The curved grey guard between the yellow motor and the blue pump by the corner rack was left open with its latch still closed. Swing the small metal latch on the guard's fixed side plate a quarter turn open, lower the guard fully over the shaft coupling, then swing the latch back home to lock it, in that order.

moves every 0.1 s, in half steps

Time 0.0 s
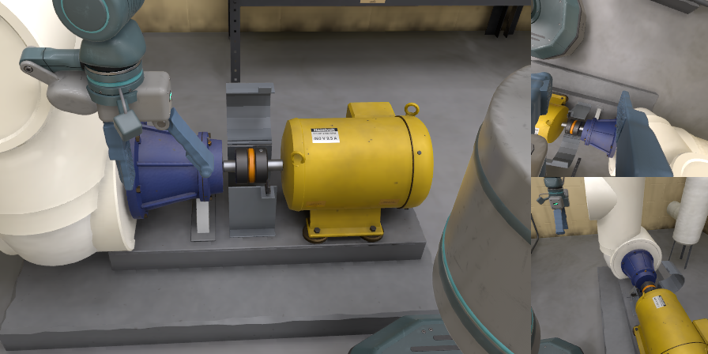C542 R459623383500600500400500494090e513481372

R502498499500500500460
R505500504500500500460
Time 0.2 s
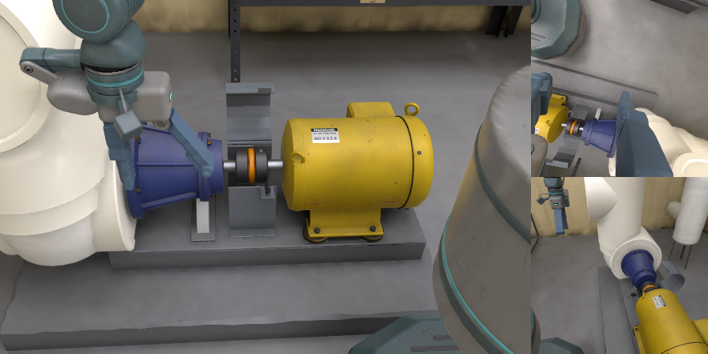C542 R459623383500600500400500494090e513481372

R509506515500500500460
R522518536
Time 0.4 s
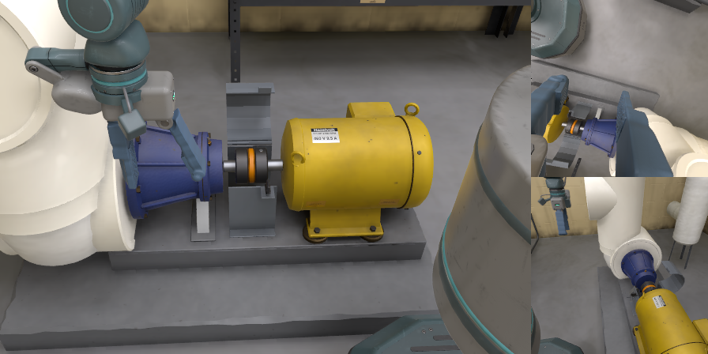C542 R460624385500600500400500494074e513481373

R534532557500500500460
R543540572500500500472
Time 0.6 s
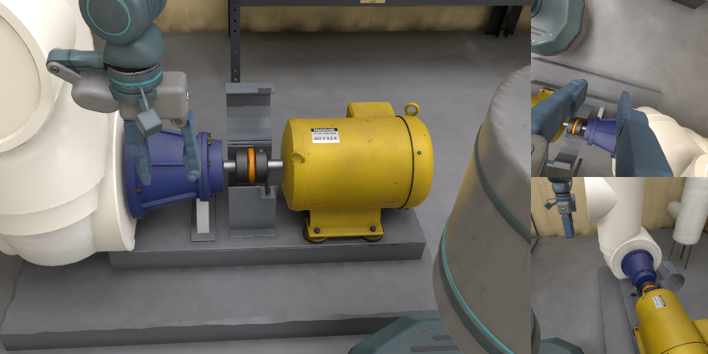C542 R464629393500600500400500494047e513483378

R546544580
R548546583
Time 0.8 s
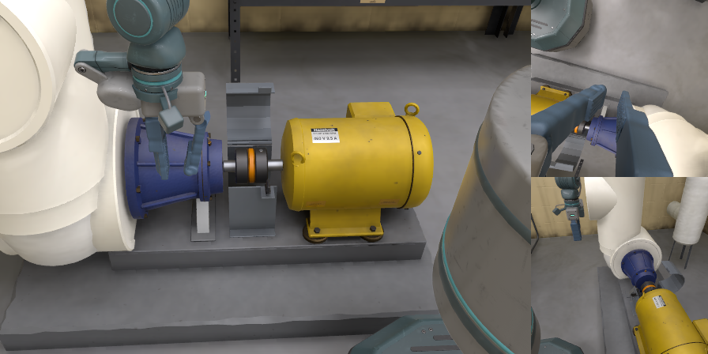C542 R469634402500600499400500494023e513486384

R549546585
R548546583
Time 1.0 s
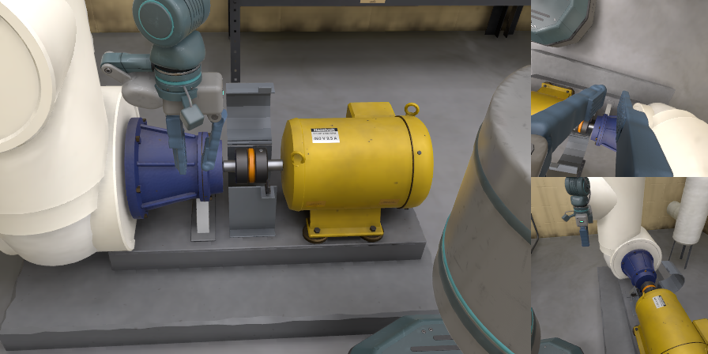C542 R473638409500600499400500494023e514489391

R548546583503498501500
R549546582
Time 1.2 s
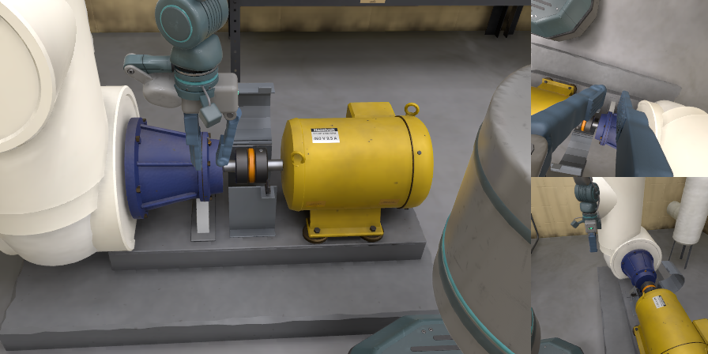C542 R479644420500600500400500493023e515493398

R549544585
R549544585
